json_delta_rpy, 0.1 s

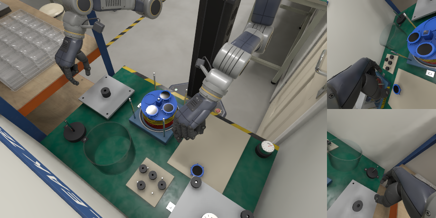R 560 -204 173, 0 9 -100, 100 -1 0, 22, tips 15 21 124, 15 72 126, 6 43 74, -10 41 66, -22 39 59. L 534 219 158, 20 27 -94, -84 54 -2, 35, tips 15 -12 124, 15 -81 126, 6 -43 74, -10 -41 66, -22 -39 60. Base. Camera 783 305 691, -44 -32 -84, -56 83 -2

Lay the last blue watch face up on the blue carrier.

{"left": {"position": {"x": 6.3, "y": 11.0, "z": -17.5}, "rotation": {"roll": 1.0, "pitch": -0.5, "yaw": -3.9}}}
